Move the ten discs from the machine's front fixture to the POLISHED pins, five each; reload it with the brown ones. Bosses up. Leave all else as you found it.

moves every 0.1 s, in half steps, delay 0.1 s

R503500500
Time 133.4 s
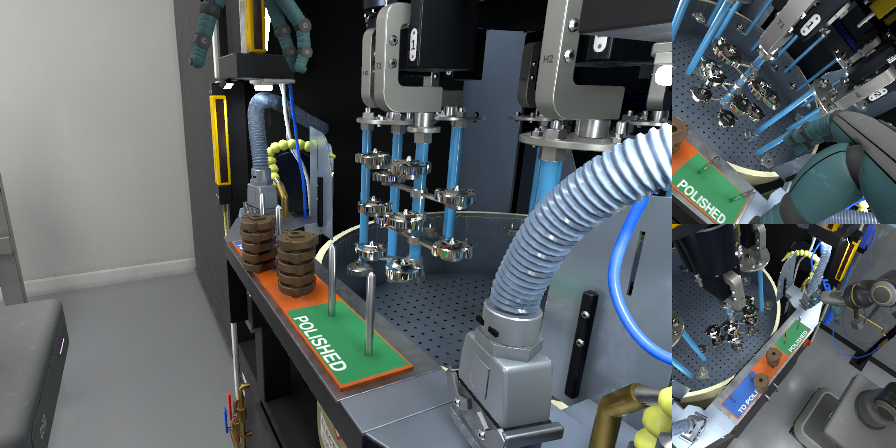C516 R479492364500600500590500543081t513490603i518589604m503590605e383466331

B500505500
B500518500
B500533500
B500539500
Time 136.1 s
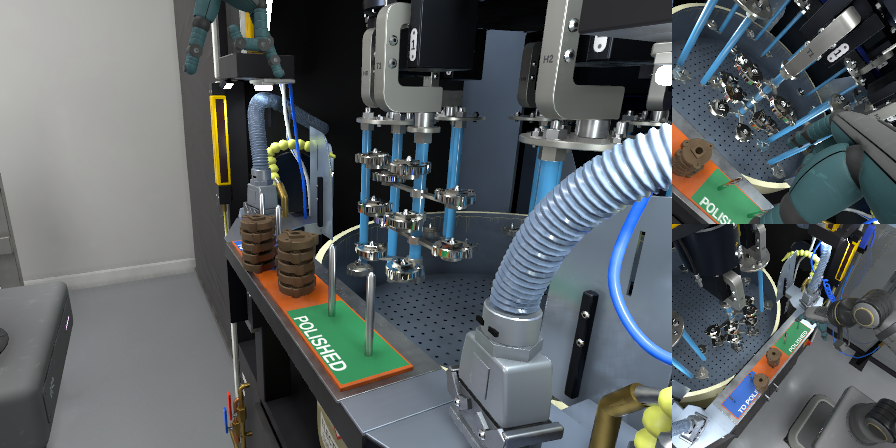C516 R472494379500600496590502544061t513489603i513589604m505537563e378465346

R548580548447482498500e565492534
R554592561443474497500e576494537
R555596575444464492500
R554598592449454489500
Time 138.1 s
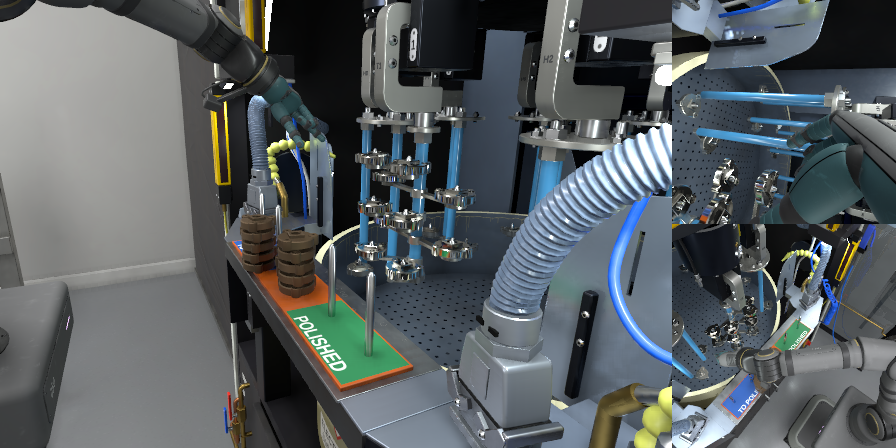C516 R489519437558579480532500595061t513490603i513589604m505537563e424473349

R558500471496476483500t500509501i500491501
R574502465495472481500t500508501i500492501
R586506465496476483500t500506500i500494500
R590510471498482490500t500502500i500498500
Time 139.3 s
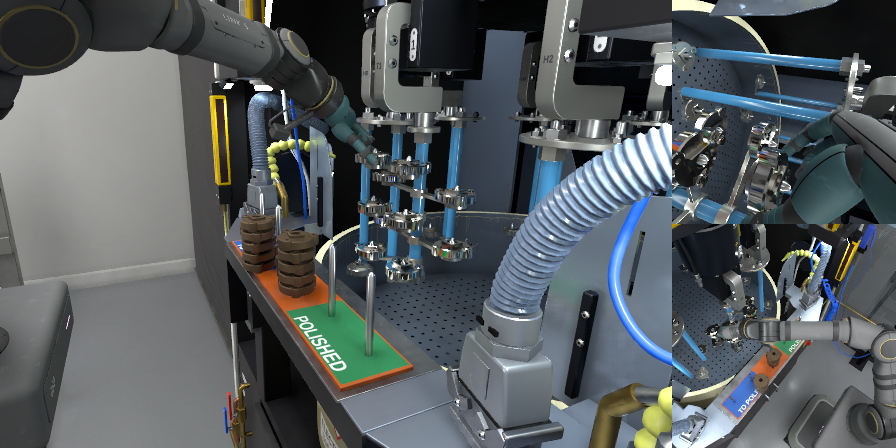C516 R515524430570571490514500599042t513502604i513577605m505537562e438483343

hold
R503498500t500502500i500496500
Rt500508500i500494500
Rt500511500i500494500
Rt499504500i499494500
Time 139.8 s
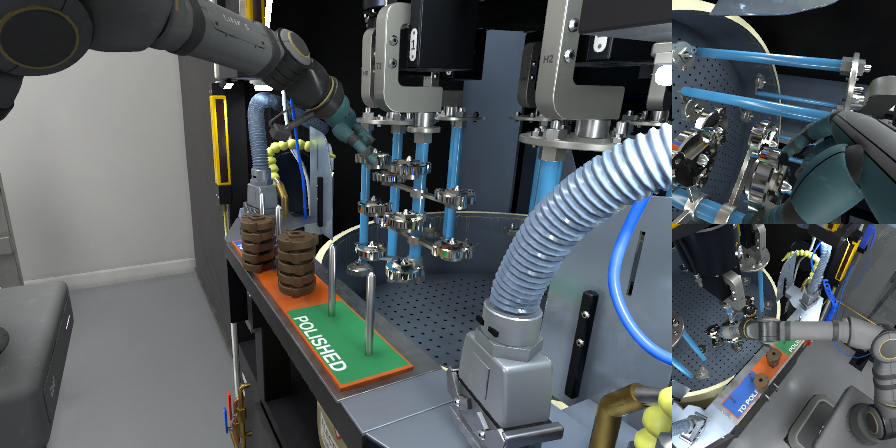C516 R516524430570570490514500599036t513506605i513572605m505537562e438484343

Rt499497500i499494500
Rt500502500i500495500
Rt501512499i501489499m500500498
R501496498t502521498i502484498m500500497
R501486498t501521498i502483498
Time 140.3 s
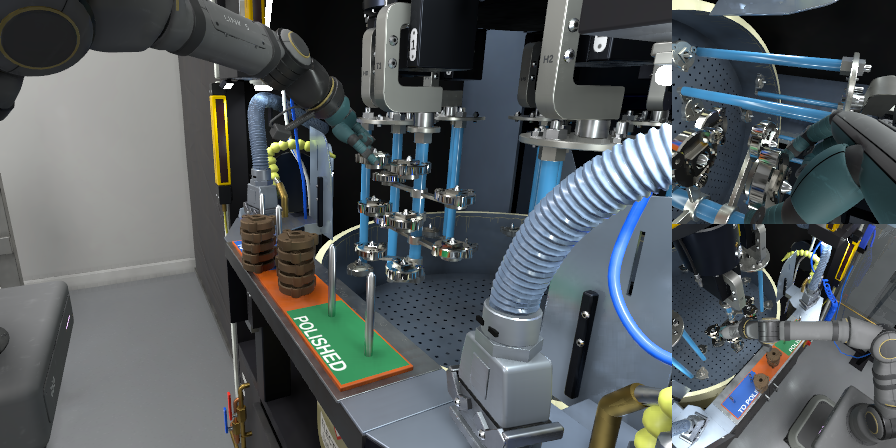C516 R516524430570570490514500599032t513508604i513568605m505537561e438484343

R500474500t501522497i502480497m500500497
R500462500t500521497
R494458500m500500497
R465464505
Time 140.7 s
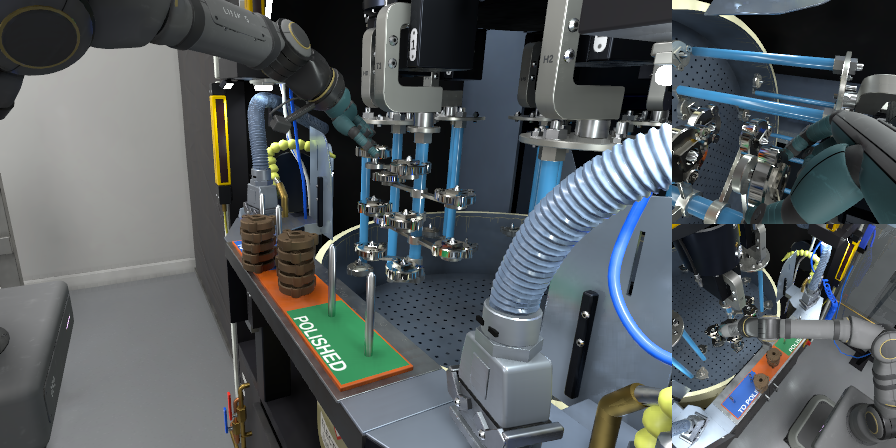C516 R516521430570571490514500599031t514509605i514568605m505537558e438483343

R435474503
R423494477m500500498e442458467
R432514441
R461530400499502502500
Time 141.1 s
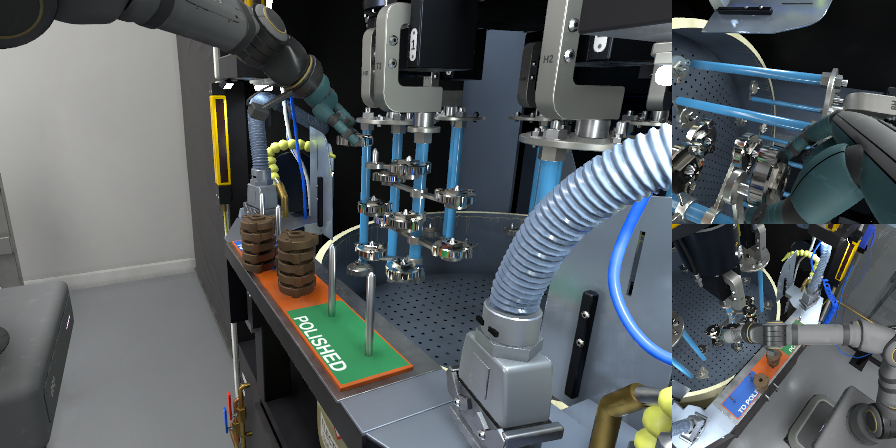C516 R506517428571570490514500599031t513509605i514568605m505537555e432478341

R487540375m500501498
R506544362
R513544357e467526399
R516544357500502500500e471538398
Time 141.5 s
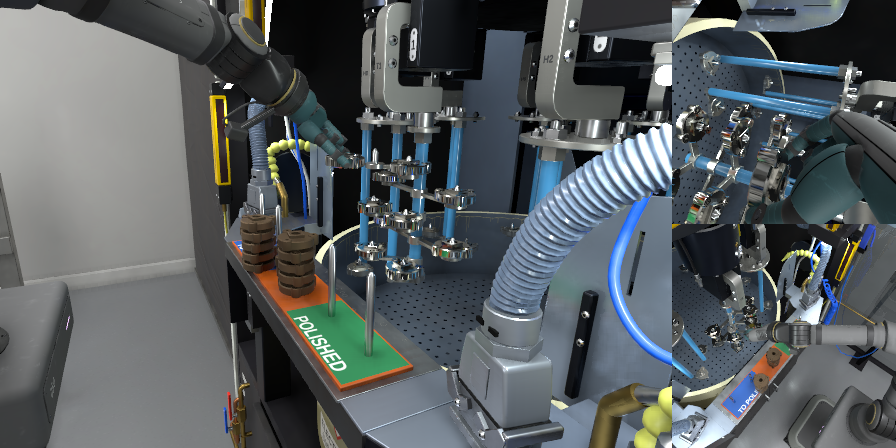C516 R504524409570570490514500599031t513509605i514568605m505538553e423476328

R517542355500504500500
R516542357
R516542357
R514544358
